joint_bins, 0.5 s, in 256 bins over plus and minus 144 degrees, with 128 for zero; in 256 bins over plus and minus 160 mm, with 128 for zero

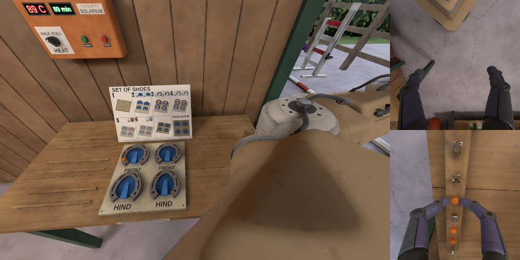R joints 86 132 -120 110 -58 -8 28, -2 -588 36, 0 0 -100, 79 61 0, 22, tips 0 -20 146, 0 19 147. L joints 101 49 -118 123 -69 -6 111, 306 313 97, 0 0 -100, -63 77 0, 126, tips 0 74 147, 0 -73 147. Torso joints 538. Base. Head -56 44. Camera 62 -70 611, 40 -60 -70, -83 -56 0

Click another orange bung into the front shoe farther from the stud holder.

128 128 128 128 128 128 128 31 128 131 128 128 125 128 128 128 128 128 128 128 128 255 128 128 128 128 128 128 128 128 128 128 128 128
